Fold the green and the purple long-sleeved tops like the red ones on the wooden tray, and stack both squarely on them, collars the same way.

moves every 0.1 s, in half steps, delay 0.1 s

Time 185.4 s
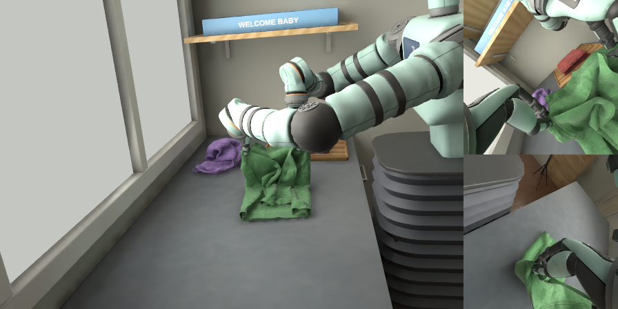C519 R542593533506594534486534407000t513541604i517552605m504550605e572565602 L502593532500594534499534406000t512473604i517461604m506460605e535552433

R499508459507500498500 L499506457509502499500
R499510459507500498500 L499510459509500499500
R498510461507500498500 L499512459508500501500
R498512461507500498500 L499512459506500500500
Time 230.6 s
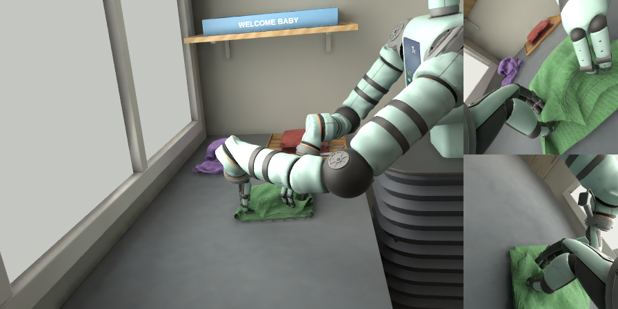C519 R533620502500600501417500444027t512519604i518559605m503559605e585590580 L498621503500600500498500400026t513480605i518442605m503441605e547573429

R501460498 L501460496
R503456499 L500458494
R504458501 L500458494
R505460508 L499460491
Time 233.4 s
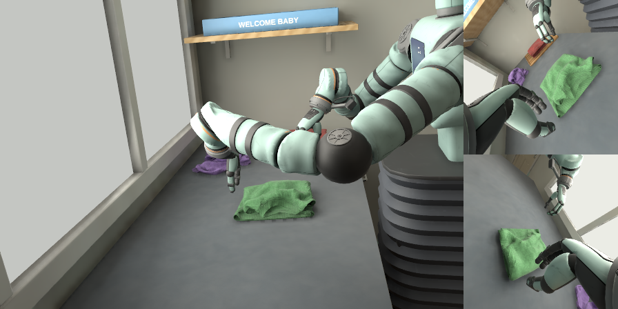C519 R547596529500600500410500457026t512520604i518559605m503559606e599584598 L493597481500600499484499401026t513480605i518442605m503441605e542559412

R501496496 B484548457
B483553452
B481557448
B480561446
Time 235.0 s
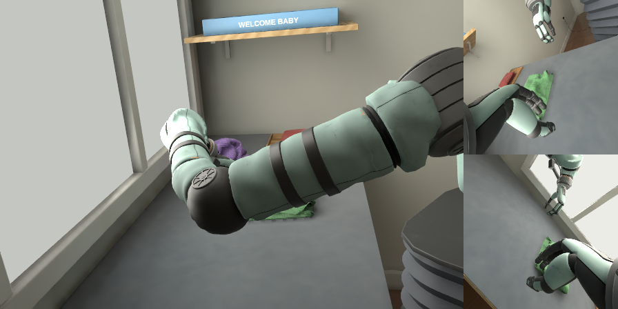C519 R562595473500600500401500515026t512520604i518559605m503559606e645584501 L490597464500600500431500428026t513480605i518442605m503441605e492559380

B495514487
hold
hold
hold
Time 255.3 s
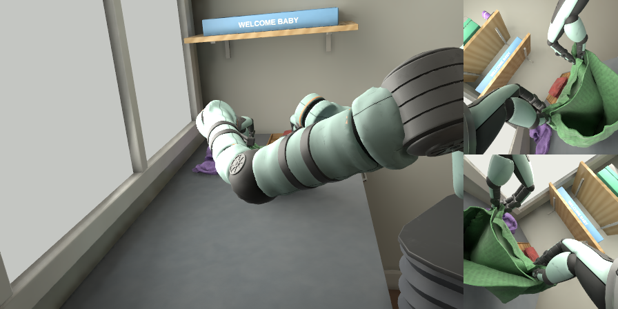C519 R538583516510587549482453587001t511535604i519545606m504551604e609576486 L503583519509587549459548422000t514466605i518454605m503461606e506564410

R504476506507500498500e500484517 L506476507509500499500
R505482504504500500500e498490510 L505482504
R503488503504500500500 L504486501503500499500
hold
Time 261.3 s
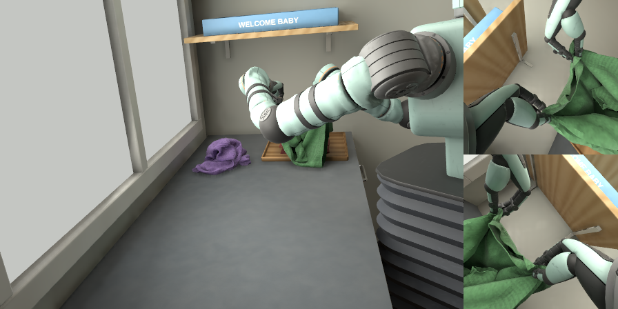C519 R566575594510584554493447584000t510535604i519545606m504551605e630583562 L532575602511584553448551431000t514466605i518454606m503461606e523564492

B533460500
B529465500
B525470500
B520475500
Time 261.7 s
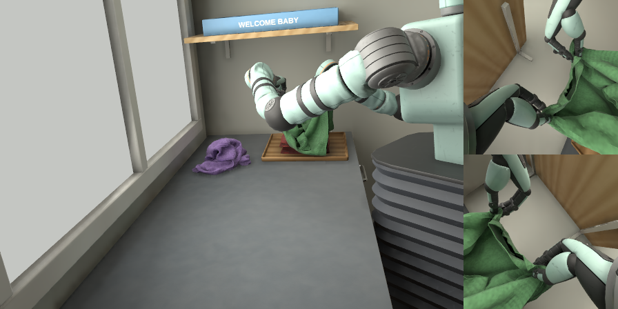C519 R571575618510584554493447584000t510535604i519545606m504551605e634583585 L537575625511584553448550431000t514466605i518454606m503461606e528564515

B515482500
B510489500
B504495500
hold
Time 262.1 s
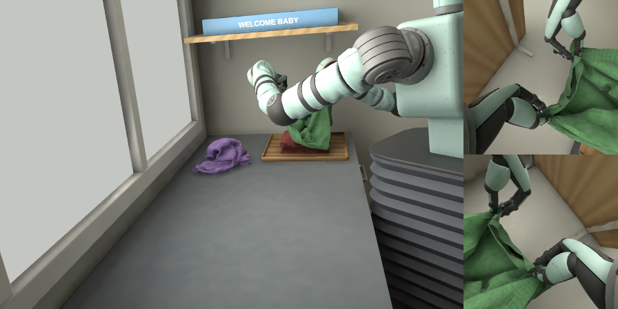C519 R573575629510584553493447584000t510535604i519545606m504551605e636583596 L539575636511584553448550431000t514466605i518454606m503461606e530564526

hold
hold
hold
hold
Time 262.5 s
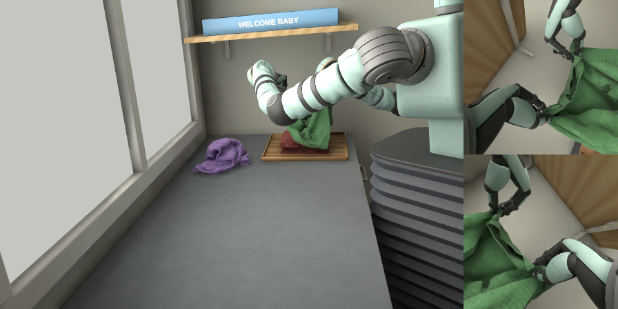C519 R573575628510584554493446584000t510535604i519545606m504551605e636583596 L539575635511584554448551431000t514466605i518454606m503461606e530564527

hold
hold
hold
hold
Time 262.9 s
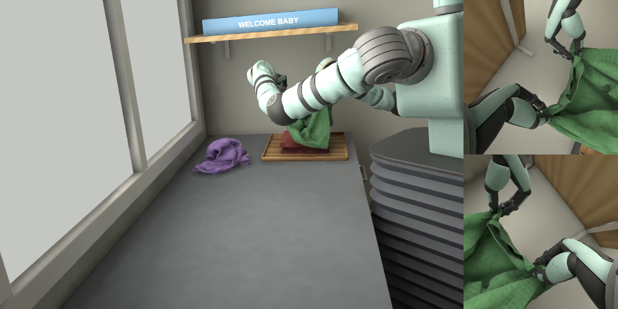C519 R573575628510584554493447584000t510535604i519545606m504551605e636583596 L539575636511584553449551431000t514466605i518454606m503461606e530564527

hold
R501492496 L501492496
R500486494502500501500 L501486492502500501500
R499476487504500500500 L499476487504500500500
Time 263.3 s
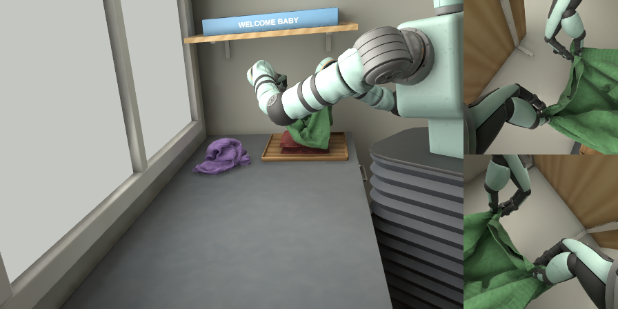C519 R573575628510584554493447584000t510535604i519545606m504551605e636583596 L539575635511584553449551431000t514466605i518454606m503461606e530564527

R497468480507500498500 L497468480506500500500
R494466476 L496466477506500500500
R492468476504500500500 L495468474504500500500
R493470474e474498473 L493470474503500499500
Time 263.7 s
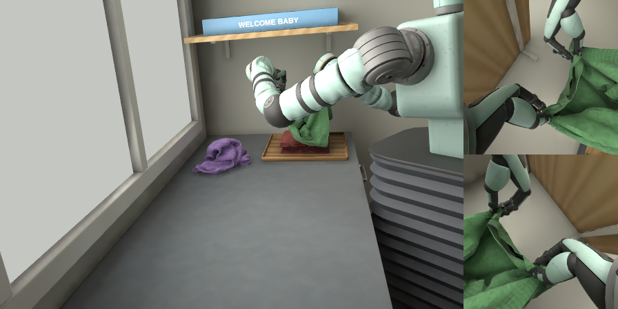C519 R572569625511582557493444582000t510535604i519545606m504551605e633583593 L538569632510582557449553433000t514466605i518454606m503461606e527564523

R493472474503500499500 L491472473
R493474474 L492474471501500498500
R491476473501500498500 L492476471
R489478472499498497500e478488490 L491478469500498500500
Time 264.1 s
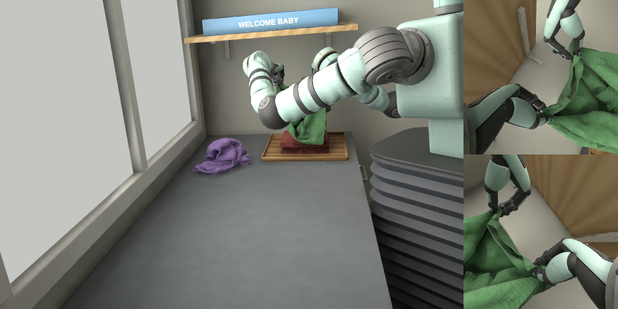C519 R569563619511581558492443582000t510535604i519545606m504551605e628582588 L536563626511581558449555433000t514466605i518454606m503461606e523564518

R489480472499496497500 L489478468498496499500
R489480472499496497500 L487478467499496497500
R487482472499494497500 L486482465499496497500
R485484471499494497500 L486484465499496497500
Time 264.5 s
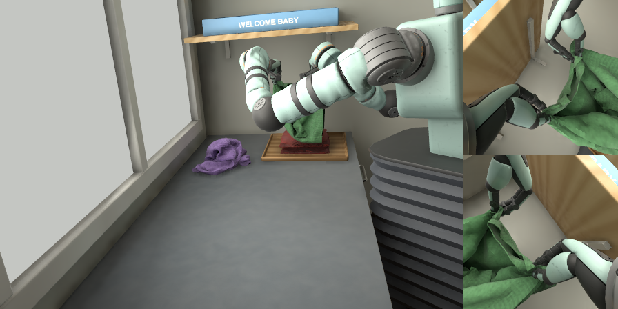C519 R566559613511581557489444582000t510535604i519545606m504551605e623580584 L533559619511581558452555432000t514466605i518454606m503461606e519563512

R487486472499496497500 L486486469497498497500
R493490480499496497500 L491492477497498497500
R497494490498496499500 L495494485
R500496496
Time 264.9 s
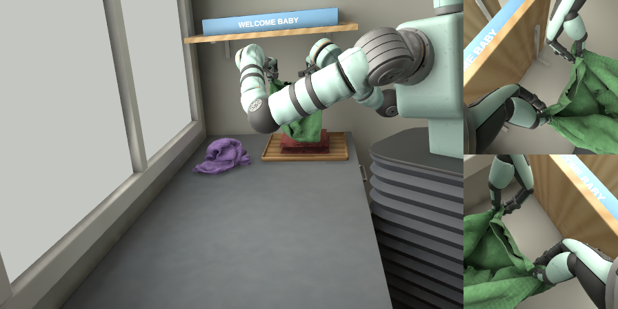C519 R563557607511581557485445582000t510535604i519545606m504551605e619579580 L529557612511582557455555430000t514466605i518454606m503461606e516562506

L503496499
hold
hold
hold
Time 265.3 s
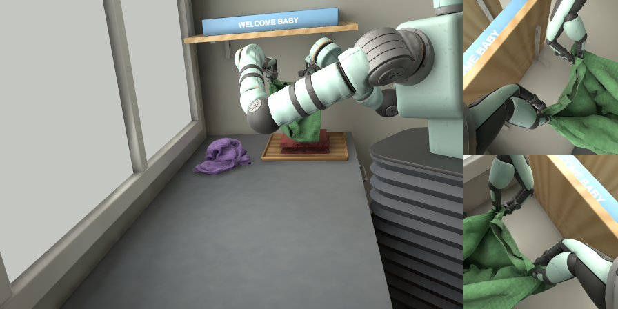C519 R563557607510582557484445582000t510535604i519545606m504551605e619579579 L529557612511582556455555430000t514466605i518454606m503461606e516562505

hold
hold
hold
hold
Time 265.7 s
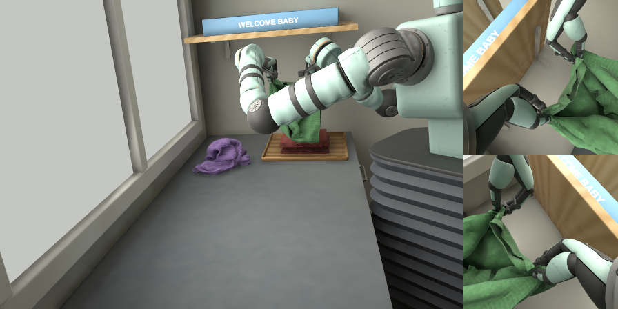C519 R563557607510582557484445582000t510535604i519545606m504551605e619579579 L529557612511582556455555430000t514466605i518454606m503461606e516562505

hold
hold
hold
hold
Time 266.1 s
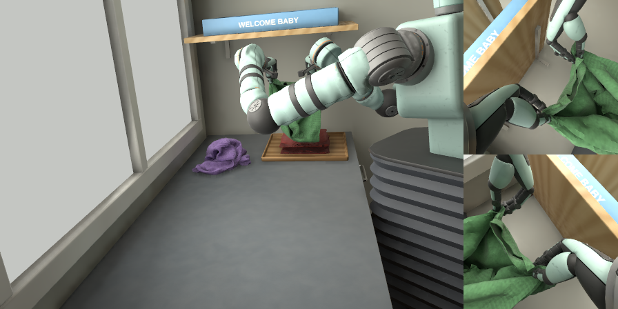C519 R563557607510582557484445582000t510535604i519545606m504551605e619579579 L529557612511582556455555430000t514466605i518454606m503461606e516562505

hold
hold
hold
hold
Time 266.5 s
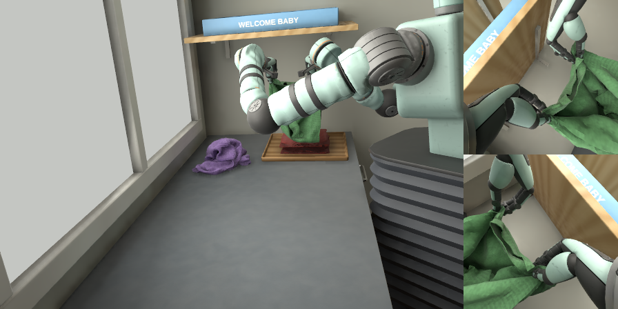C519 R563557607510582557484445582000t510535604i519545606m504551605e619579579 L529557612511582556455555430000t514466605i518454606m503461606e516562505

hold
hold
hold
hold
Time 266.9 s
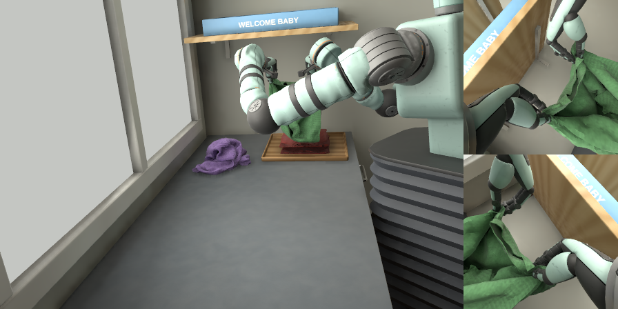C519 R563557607510582557484445582000t510535604i519545606m504551605e619579579 L529557612511582556455555430000t514466605i518454606m503461606e516562505

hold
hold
B499501504
B495502514
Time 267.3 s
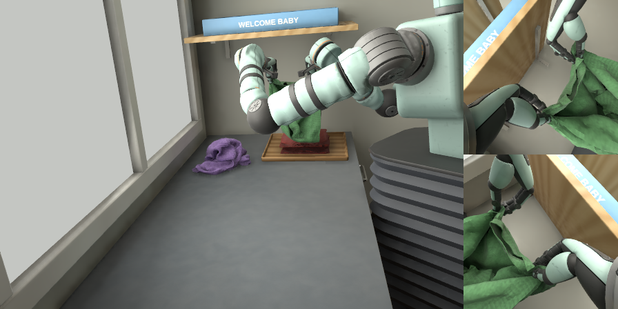C519 R563557607510582557484445582000t510535604i519545606m504551605e619579579 L529557612511582556455555430000t514466605i518454606m503461606e516562505

R503496497 B491504526
B487507537
B483509548
B479510557
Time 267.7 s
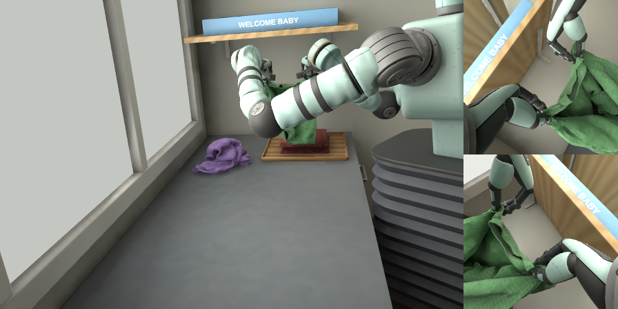C519 R557557598506582557478445581000t510535604i519545606m504551605e615579574 L522557600507582557460554426000t514466605i518454606m503461606e517562492

B477511565
B475511570
B474512574
B473512575
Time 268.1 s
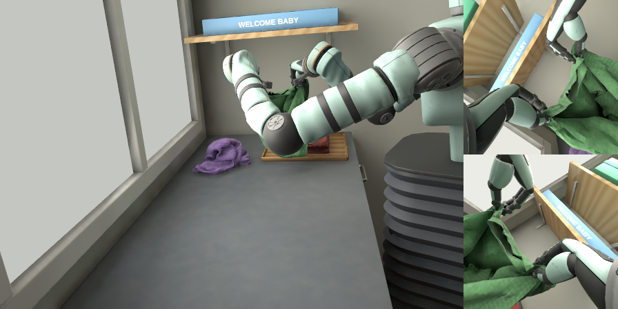C519 R543557569495582557463445575000t510535604i519545606m504551604e605579558 L509557565496582557475555420000t514466605i518454605m503461606e525562459

B473512574
B474512572
B476511567
B479510560
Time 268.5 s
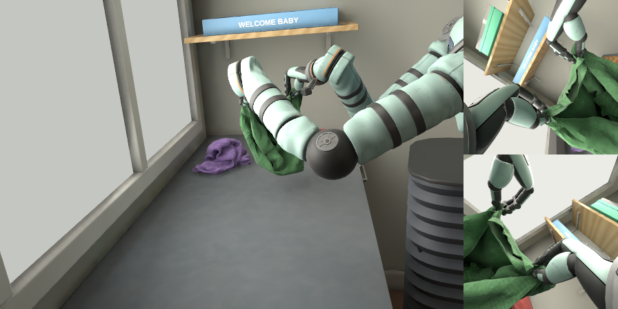C519 R536557534482582555447445565000t510535604i519545606m504551604e598579538 L503557522483582555494555417000t514466605i518454605m503461606e543562423

B482509551
B485507542
B489505531
B494503519
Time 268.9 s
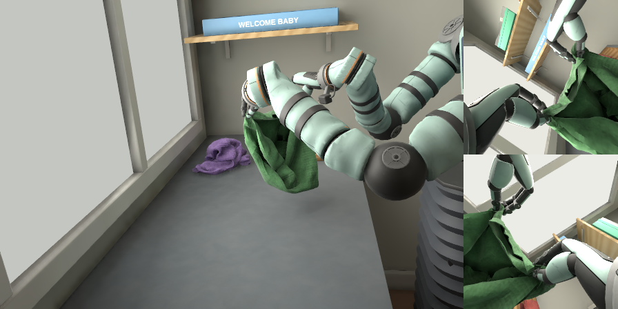C519 R535557509473582551437445555000t510535604i519545606m504551604e596579523 L505557492474582551508555417000t514466605i518454605m503462606e560562401

hold
hold
hold
hold
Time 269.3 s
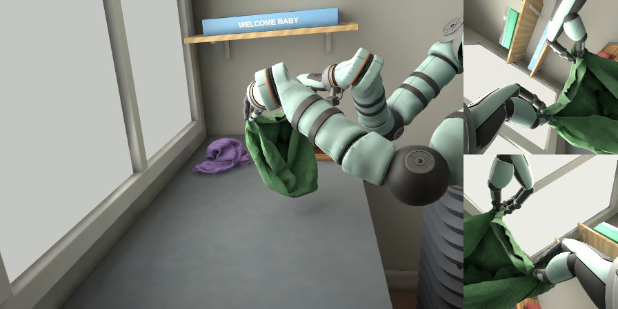C519 R535557504472582550435445553000t510535604i519545606m504551604e596579520 L506557486472582550510555417000t514466605i518454605m503462606e564562397

R507494498500500500500
hold
hold
hold
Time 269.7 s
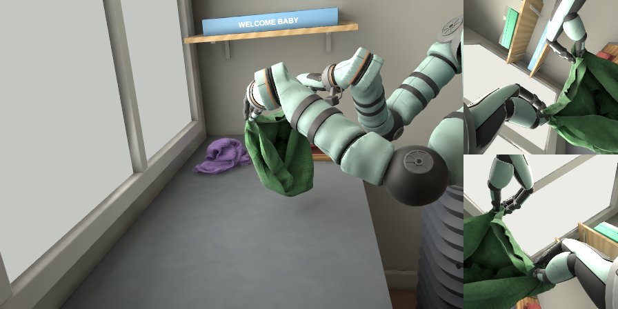C519 R535557504472582550435445553000t510535604i519545606m504551604e596579519 L506557486472582551510555417000t514466605i518454605m503462606e564562396

hold
hold
hold
hold
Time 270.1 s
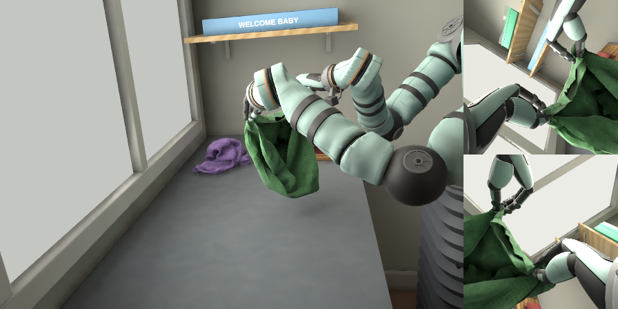C519 R535557505472582550435445553000t510535604i519545606m504551604e596579519 L506557486472582550510555417000t514466605i518454605m503462606e564562396

hold
hold
hold
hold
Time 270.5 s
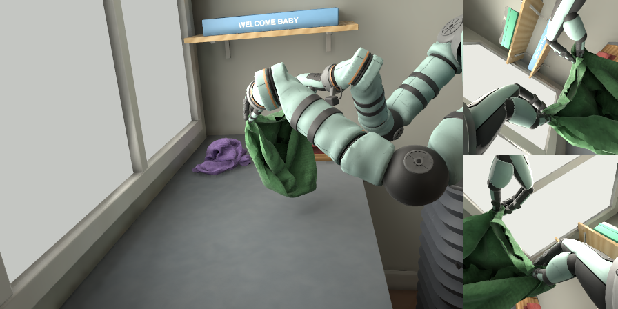C519 R535557504472582550435445553000t510535604i519545606m504551604e596579519 L506557486472582550510555417000t514466605i518454605m503462606e564562396

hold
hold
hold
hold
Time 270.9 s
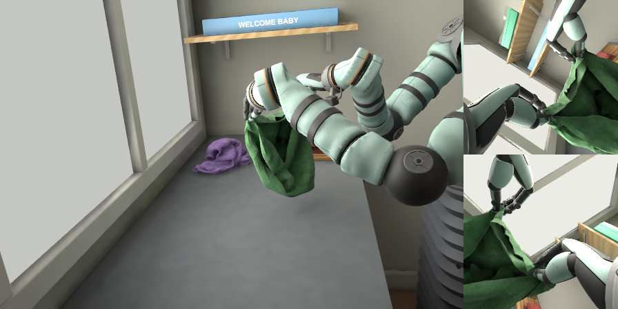C519 R535557504472582550435445553000t510535604i519545606m504551604e596579519 L506557486472582550510555417000t514466605i518454605m503462606e564562396

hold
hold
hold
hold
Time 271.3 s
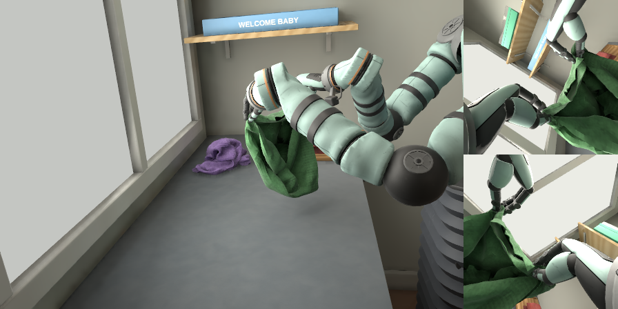C519 R535557504472582550435445553000t510535604i519545606m504551604e596579519 L506557486472582550510555417000t514466605i518454605m503462606e564562396

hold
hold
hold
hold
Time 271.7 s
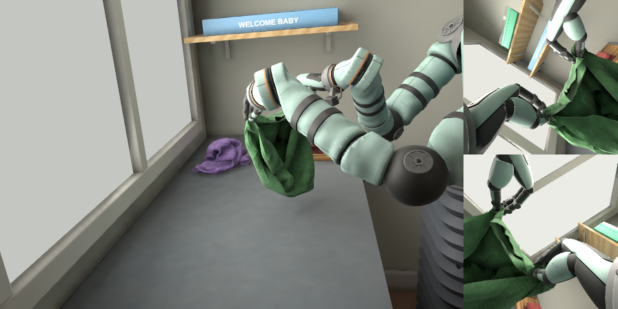C519 R535557504472582550435445553000t510535604i519545606m504551604e596579519 L506557486472582550510555417000t514466605i518454605m503462606e564562396

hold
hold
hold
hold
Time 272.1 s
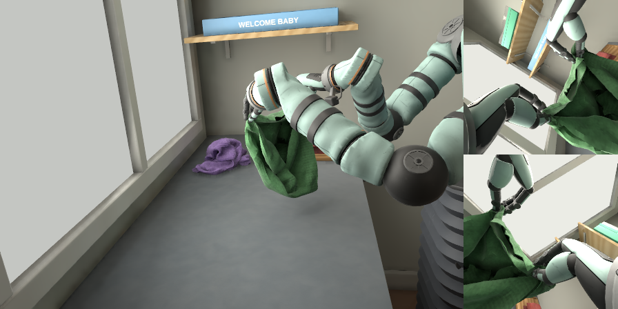C519 R535557504472582550435445553000t510535604i519545606m504551604e596579519 L506557486472582550510555417000t514466605i518454605m503462606e564562396

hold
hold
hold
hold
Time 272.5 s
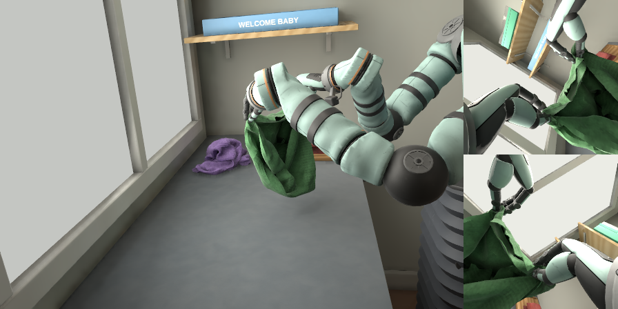C519 R535557504472582550435445553000t510535604i519545606m504551604e596579519 L506557486472582550510555417000t514466605i518454605m503462606e564562396

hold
L506496500
R506496502498498499500 L508496501498498499500
R509496505498494499500 L511496500498494499500
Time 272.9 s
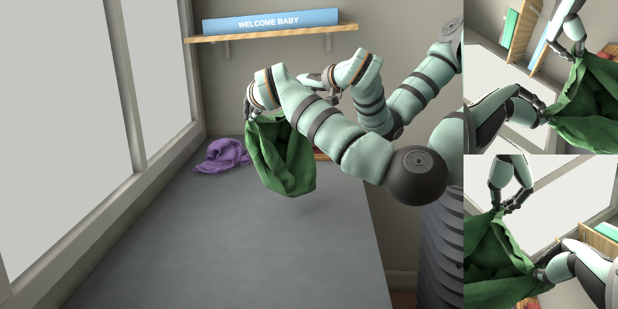C519 R535557504472582550435445553000t510535604i519545606m504551604e596579519 L506557486472582550510555417000t514466605i518454605m503462606e564562396

R510498508498492499500 L515496499498492499500
R512498509496488499500 L520498497496490499500
R514496509494486498500 L523498496495486496500
R515496510493484495500 L527496495494484493500
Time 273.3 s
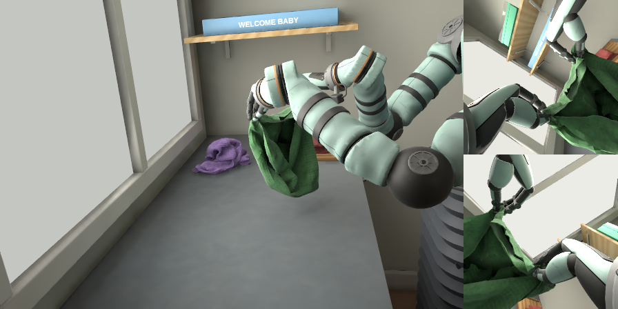C519 R536557505470583547431447550000t510535604i519545606m504551604e596580522 L509557485470583547516553417000t514466605i518454605m503462606e565562393

R517498513493482495500 L532496495494482493500
R518498513491480495500e502508535 L537498493491480495500
R520498514491478495500 L541500494492478493500
R520500514490476492500 L541500492493476491500
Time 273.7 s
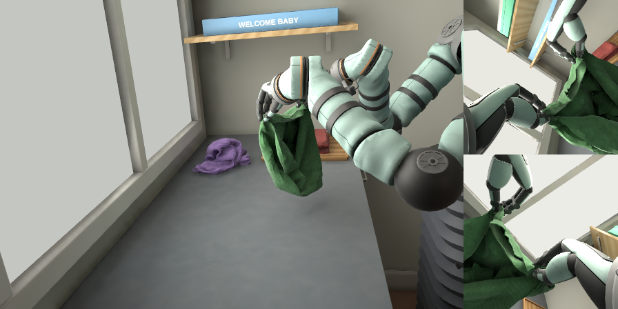C519 R539557507467587537423452542000t510535604i519544606m504551604e598582527 L515557483468587539530548417000t514466605i518454606m503462606e566561389

R521502512490476492500 L543500493492476488500
R522500510490476492500 L543500493492478488500
R520502510491476490500 L543500493492478488500
R518504509492476488500e511508517 L543502493492478488500
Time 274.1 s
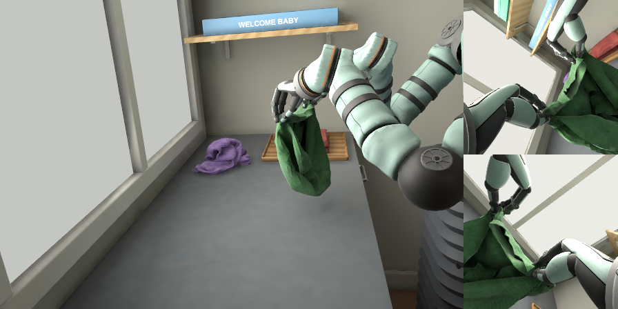C519 R543558509466590526415459532000t510535604i519544606m504550604e600585533 L523558481469590529546541421000t514466605i518454606m503462606e567560387

R521504508492476488500e510510514 L545504494494478487500
R523508507489476489500e515514512 L550510493495476485500
R522514504490474488500 L554514493496474483500
R522518504490474486500 L556518493496476483500
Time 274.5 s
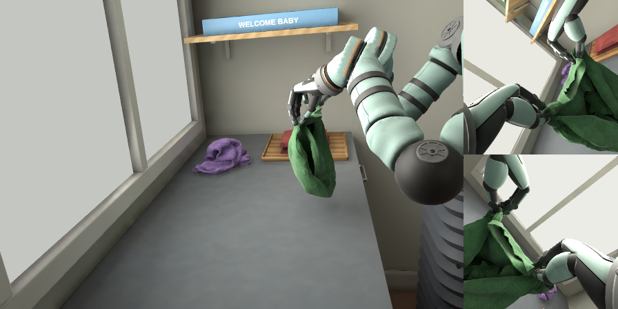C519 R548560511471595512406469516000t510535604i519544606m504550604e603588535 L534560479474595518565531430000t514466605i518454606m503462606e565558388

R522522504490476486500 L552522492496478483500
R516524502492480486500e515510527 L539524493495482485500i498518491
R508526501496486488500e506500547 L524526498494488487500
R499528504498492489500e498494557 L507528503493492489500
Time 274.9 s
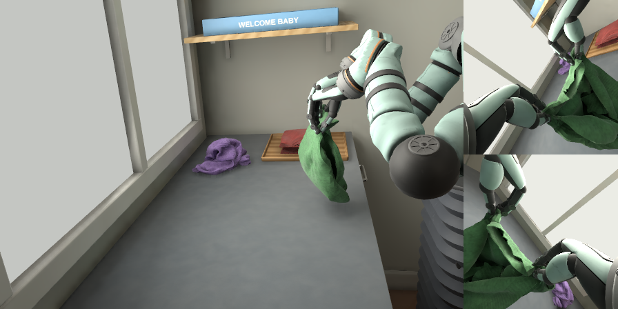C519 R552566511480598500402480500000t510535604i519544606m504550604e608591538 L544566477483598512578521442000t514466605i518454606m503462606e564557390

R490530505500496489500e495488558 L492530503493496489500
R481530506502496490500e496488550 L481530504495498492500
R474532505499498491500 L474532505496498494500
R470534506498498493500 L469536508496498494500
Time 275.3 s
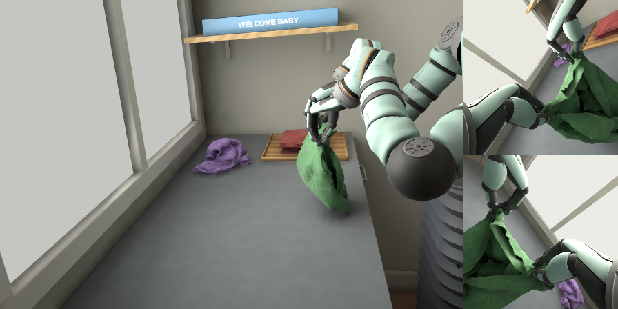C519 R550573511488599500401488495000t510535604i519544606m504550604e607589549 L543573477490599507582512444000t514465605i517454606m503462606e564558392

R465534508500498494500 L463536507496498494500
R460536510500498494500 L460536508496498494500
R458536510500498494500 L458536510496498494500
R458536510501500492500 L458536510496498494500
